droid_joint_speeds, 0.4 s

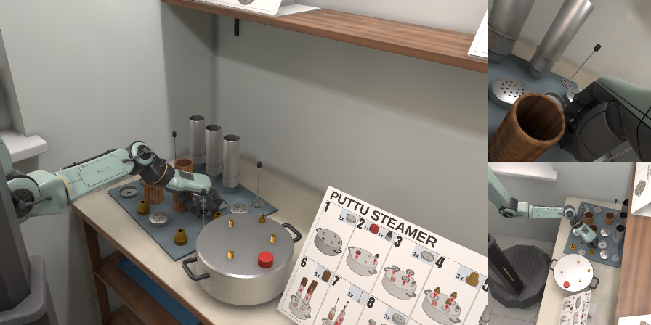R joints 54 6 78 -42 -54 62, 312 -500 29, -4 -20 -98, -17 -96 21, 11, tips 21 44 146, 31 74 149, 7 74 148, -13 49 74. Torso joints 827. Base. Camera -641 -213 752, 80 -35 -49, -38 -92 3

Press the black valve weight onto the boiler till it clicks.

[0.02, -0.05, 0.43, 0.16, -0.29, -0.29, 1.00, -0.002, 0.000, -0.003, 0.000, 0.000, 0.000, 0.000, 0.000, 0.000, 0.000, 0.005, -0.011, 0.000, 0.000, 0.000, 0.000]
